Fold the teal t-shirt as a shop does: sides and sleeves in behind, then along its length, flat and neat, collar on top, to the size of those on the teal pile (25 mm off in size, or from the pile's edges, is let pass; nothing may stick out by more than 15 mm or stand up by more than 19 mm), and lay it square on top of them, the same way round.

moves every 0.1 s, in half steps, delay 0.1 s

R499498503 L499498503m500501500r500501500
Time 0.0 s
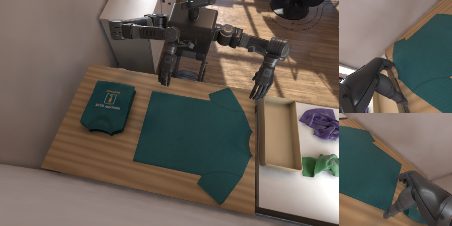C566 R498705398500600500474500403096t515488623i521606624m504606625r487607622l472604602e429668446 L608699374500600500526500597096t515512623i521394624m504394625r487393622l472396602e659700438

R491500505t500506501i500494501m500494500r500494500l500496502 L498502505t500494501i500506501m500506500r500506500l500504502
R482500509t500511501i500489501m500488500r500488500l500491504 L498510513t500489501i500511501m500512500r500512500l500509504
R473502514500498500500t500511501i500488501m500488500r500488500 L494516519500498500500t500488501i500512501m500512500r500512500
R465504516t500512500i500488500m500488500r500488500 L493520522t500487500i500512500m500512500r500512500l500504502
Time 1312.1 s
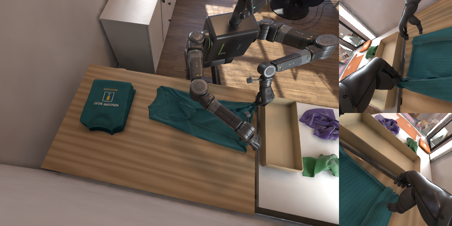C566 R610750316493600504597508478059t515510624i521584625m504584625r488585621l473587610e536700372 L631739372500600500467500594000t515457624i522447626m502453625r487453621l473451609e696673421

R484492533503504496500 L499502516500512500500
R483494536503504496500 L500502518500512500500
R481496537503504496500 L502504517500512500500
R481496537503504494500 L500504518500512500500
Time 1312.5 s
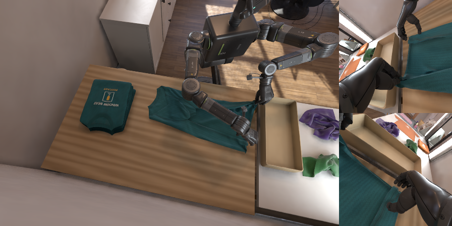C566 R607749324496600506596505474059t515509624i521584625m504584625r488585621l473587610e523699372 L632740375500600500477500597000t515457624i522447626m502453625r487453621l473451609e699673424

R482496539504504495500 L500504518500512500500
R482498539503504496500 L500504518500514500500
R482500539503504496500 L501506520500514500500
R479502538504504498500e464496510 L501506520500514500500
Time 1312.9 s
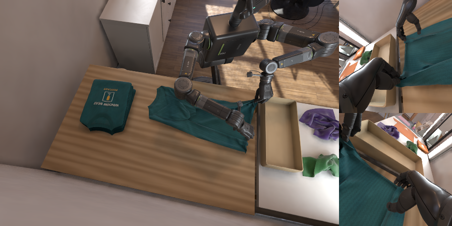C566 R603749331500600508596502472059t515509624i521584625m504584625r488585621l473587610e516699374 L632741378500600500485500599000t515457624i522447626m502453625r487453621l473451609e702674426

R481504537e467494511 L500504518500514500500
R483504536503502496500e467498511 L500504518500514500500
R483508536503504496500 L500506518500512500500
R482508534504504498500 L499506516500512500500
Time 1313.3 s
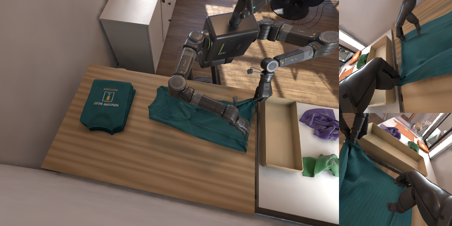C566 R599750340502599510595501469059t515509624i521584625m504584625r488585621l473587610e506699377 L632743382500600500496500600000t515457624i522447626m502453625r487453621l473451609e706676430

R484508533 L499504516500512500500
R485510531502502499500 L499504516500510500500
R486510530502502499500 L501504515500510500500
R485510528504502498500 L500504513500510500500
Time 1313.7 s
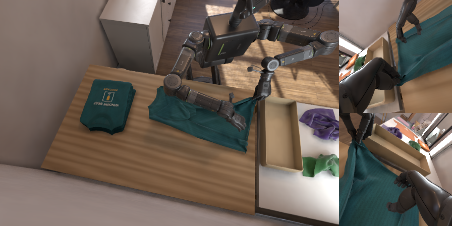C566 R596753346503599511594501467059t515509624i521584625m504584625r488585621l473587610e501699379 L632744385500600500504500600000t515457624i522447626m502453625r487453621l473451609e707677431

R486510525503502496500 L499504512500510500500
R489510522501502497500 L499504512500508500500
R489510522 L499504512500508500500
R491508518 L500502509500506500500
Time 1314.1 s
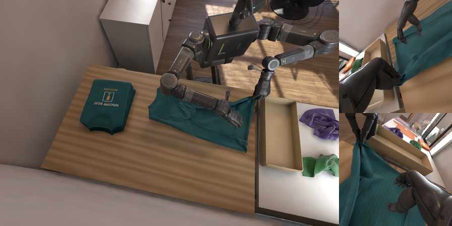C566 R594755351505599513594500466059t515509624i521584625m504584625r488585621l473587610e497701381 L632745387500600500511500599000t515457624i522447627m502453625r487453621l473451609e709679433

R495502512 L501500506
hold
hold
R500498500
R501500502t500504500i500497500m500497500r500497500l500499500
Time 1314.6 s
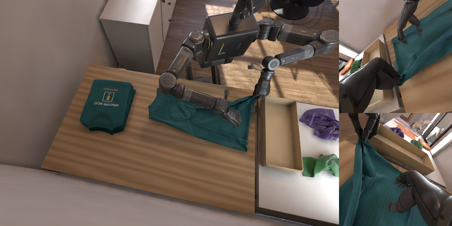C566 R593756353505599513594500466059t515509624i521584625m504584625r488585621l473587610e495701382 L632746388500600500513500599000t515457624i522447627m502453625r487453621l473451609e710679434

R501506506t500506500i500495500m500495500r500495500l500496500
R501514511r500495500
R502516512t500504500m500499500r500496500l500496499
R502516512500502500500t500512499i500494500m500497500r500498500
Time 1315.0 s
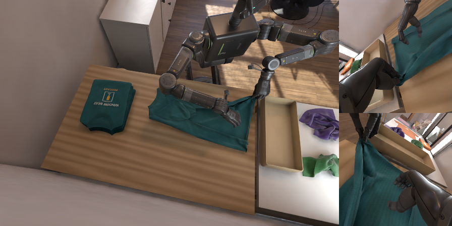C566 R593758354505599513594500466051t515514624i521580625m504580625r488581621l473584610e495702382 L632746388500600500512500599000t515457624i522447627m502453625r487453621l473451609e710679434

R503514514t500501500i500499500m500499500
R502512517t500498500
R504510516
R503508514e502498499
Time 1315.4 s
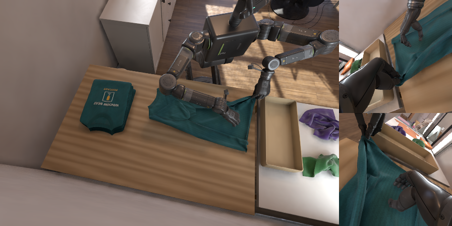C566 R594761356505599513594500465044t515518624i521577625m504578625r488579621l473581609e495704382 L632746388500600500512500599000t515457624i522447627m502453625r487453621l473451609e710679434

R504504516e502496499
R504500516e500498500
R504502516
R505500518
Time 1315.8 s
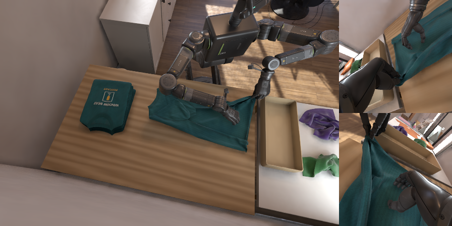C566 R594763359505599513594500465047t515516624i521578625m504579625r488579621l473581609e495703382 L632746388500600500512500599000t515457624i522447627m502453625r487453621l473451609e710679434

R506500520
R508498519
R508498519
R505498518
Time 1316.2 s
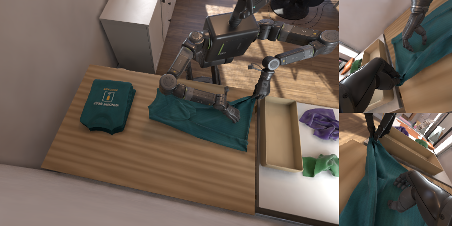C566 R596763363505599513594500465047t515516624i521578625m504579625r488579621l473581609e495704382 L632746388500600500512500599000t515457624i522447627m502453625r487453621l473451609e710679434

R504498516
R504498516
R507498517
R507498517
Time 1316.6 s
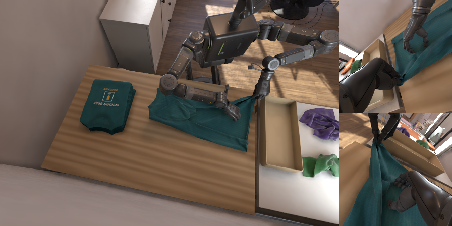C566 R597763366505599513594500465047t515516624i521578625m504579625r488579621l473581609e495704382 L632746388500600500512500599000t515457624i522447627m502453625r487453621l473451609e710679434

R505498518
R505498518
R506498515
R506498515
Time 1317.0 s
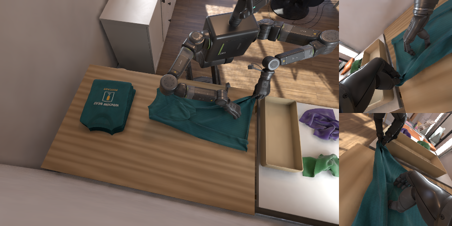C566 R598763370505599513594500465047t515516624i521578625m504579625r488579621l473581609e496704382 L632746388500600500512500599000t515457624i522447627m502453625r487453621l473451609e710679434

R504498516
R504498516
R506498515
R506498515
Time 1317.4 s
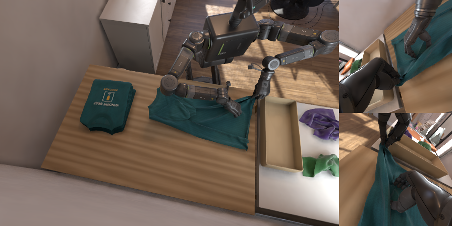C566 R599763373505599513594500465047t515516624i521578625m504579625r488579621l473581609e496704382 L632746388500600500512500599000t515457624i522447627m502453625r487453621l473451609e710679434

R504498516
R504498516
R506498515e504494495
R505498513
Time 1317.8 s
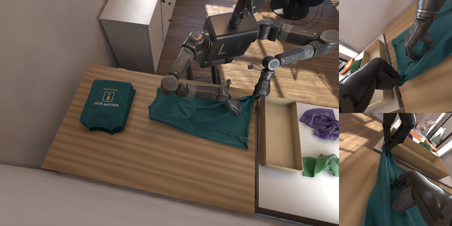C566 R600763375505599513594500465047t515516624i521578625m504579625r488579621l473581609e497705381 L632746388500600500512500599000t515457624i522447627m502453625r487453621l473451609e710679434

R502498508
R500498504
hold
hold
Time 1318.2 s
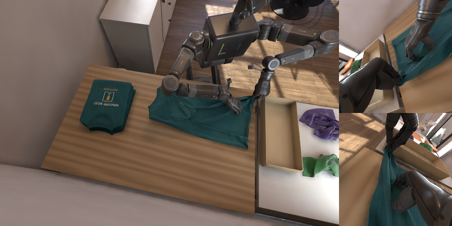C566 R601763377505599513594500465047t515516624i521578625m504579625r488579621l473581609e498704381 L632746388500600500512500599000t515457624i522447627m502453625r487453621l473451609e710679434

hold
hold
R500498500
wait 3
R500490500
R500482500
R499478498
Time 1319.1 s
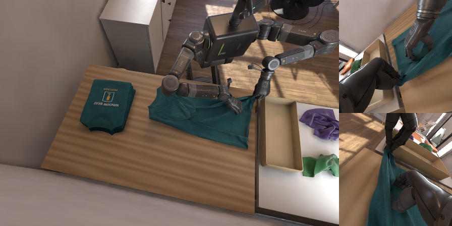C566 R601762377505599513594500465047t515516624i521578625m504579625r488579621l473581609e498703381 L632746388500600500512500599000t515457624i522447627m502453625r487453621l473451609e710679434

R497476495
R497474490
R495474487
R494474480
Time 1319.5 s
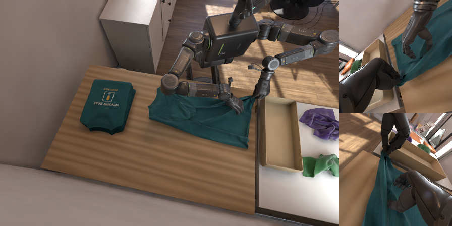C566 R601757375505599513594500465047t515516624i521578625m504579625r488579621l473581609e497701381 L632746388500600500512500599000t515457624i522447627m502453625r487453621l473451609e710679434

R492474477
R493474474
R492476472
R491476471500498500500
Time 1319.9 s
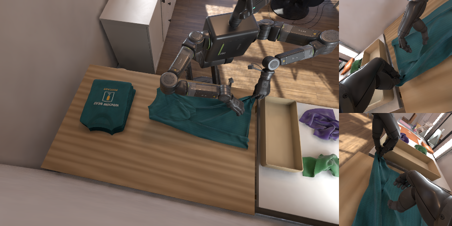C566 R599752370505599513594500465047t515516624i521578625m504579625r488579621l473581609e496699381 L632746388500600500512500599000t515457624i522447627m502453625r487453621l473451609e710679434

R493478470499498503500
R495480469497498504500
R495480469497496504500
R493482470497496504500
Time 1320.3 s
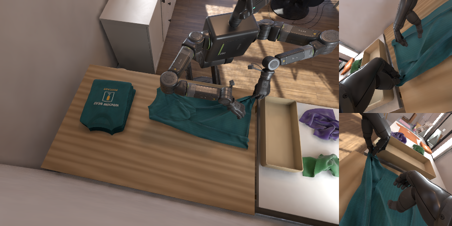C566 R598748363503599512594501467047t515516624i521578625m504579625r488579621l473581609e497697381 L632746388500600500512500599000t515457624i522447627m502453625r487453621l473451609e710679434

R495482469497498504500e507486496
R495484469496498502500
R496486471496498502500
R496488471497498504500
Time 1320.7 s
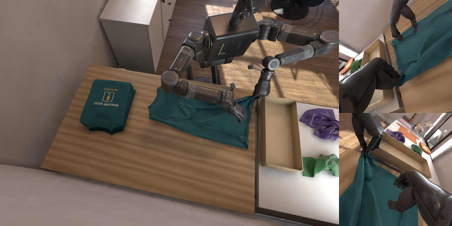C566 R596745355501599510595503469047t515516624i521578625m504579625r488579621l473581609e498695380 L632746388500600500512500599000t515457624i522447627m502453625r487453621l473451609e710679434

R497488472
R498490474499498503500
R497492477497498504500
R498494479
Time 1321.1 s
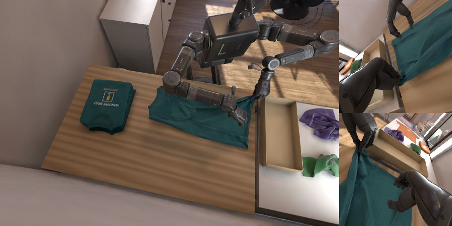C566 R596743348498600509595505470047t515516624i521578625m504579625r488579621l473581609e501695379 L632746388500600500512500599000t515457624i522447627m502453625r487453621l473451609e710679434

R498494483498498501500
R497496490
hold
hold
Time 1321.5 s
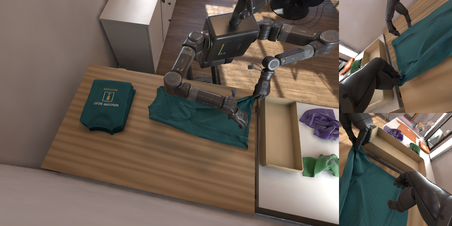C566 R595742346497600509596505471047t515516624i521578625m504579625r488579621l473581609e502695378 L632746388500600500512500599000t515457624i522447627m502453625r487453621l473451609e710679434

hold
R496498497 L499492498500498500500
R494496494498500501500 L497488495500494500500
R491496491 L498484492500490500500e488484490
R488496490 L498482492500490500500e490482494
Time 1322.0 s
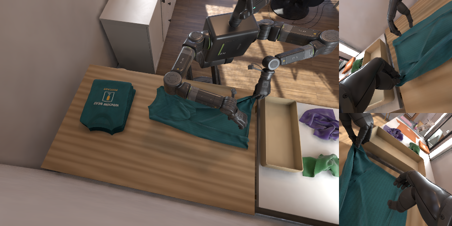C566 R594742344497600508596505471047t515516624i521578625m504579625r488579621l473581609e502695379 L632744387500600500508500600000t515457624i522447627m502453625r487453621l473451609e709678433

R487496489 L497482490500490500500
R487496489498500501500 L496482488500488500500
R486496487 L497480486500486500500
R485496488497498499500 L496478484499486498500
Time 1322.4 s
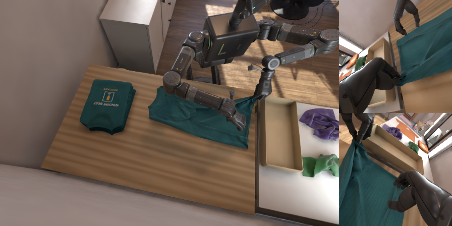C566 R592742342497600507596505471047t515516624i521578625m504579625r488579621l473581609e501695379 L631741384500600500501500600000t515457624i522447627m502453625r487453621l473451609e707675432

R482496487497498499500 L496478484499486498500
R482496487 L495478482498486501500
R484498486498500501500 L494480480500486500500
R483498484496498502500 L493478479500486500500
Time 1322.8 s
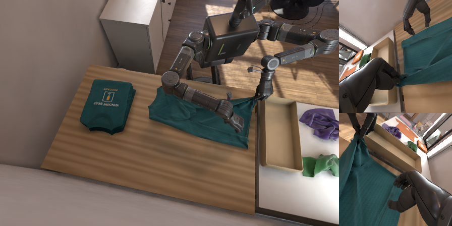C566 R588742338497600506596505472047t515516624i521578625m504579625r488579621l473581609e499695380 L630736380500600500490500600000t515457624i522447627m502453625r487453621l473451609e703673429

R480496483 L493478474500486500500
R479496486e495494503 L492476472500486500500
R479496486498500501500 L491476471500486500500
R478496484496500502500 L491476466498486501500
